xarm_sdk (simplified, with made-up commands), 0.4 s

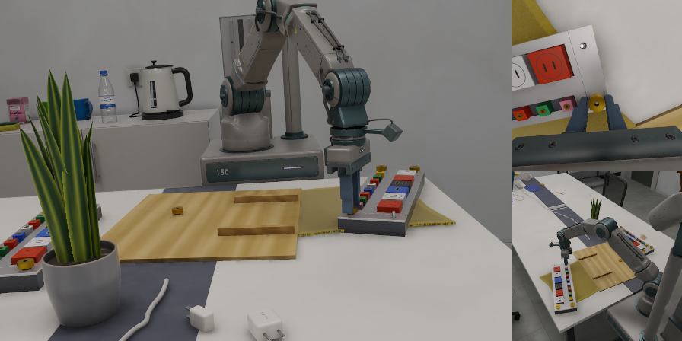R 648 225 53, 0 0 -100, 88 -48 0, 24. Base. Camera 1643 87 355, -97 -4 -22, -3 100 -7
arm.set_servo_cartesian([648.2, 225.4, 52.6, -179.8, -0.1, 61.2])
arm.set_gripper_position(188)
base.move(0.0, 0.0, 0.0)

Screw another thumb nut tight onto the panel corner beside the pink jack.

arm.set_servo_cartesian([648.0, 224.6, 52.5, -179.8, -0.1, 8.0])
arm.set_gripper_position(0)
